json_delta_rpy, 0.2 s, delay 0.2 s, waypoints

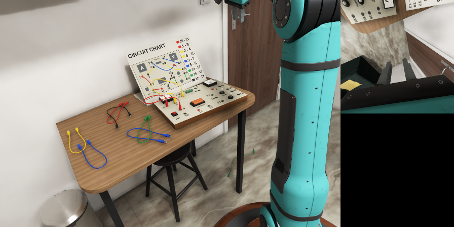R 758 -160 1114, 33 -26 -91, 91 34 23, 30. Base. Camera -236 316 1298, 85 -7 -52, -17 -97 -15

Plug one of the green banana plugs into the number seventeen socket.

{"arm": {"position": {"x": -34.0, "y": 32.5, "z": -75.1}, "rotation": {"roll": 28.8, "pitch": 20.3, "yaw": 0.2}}}
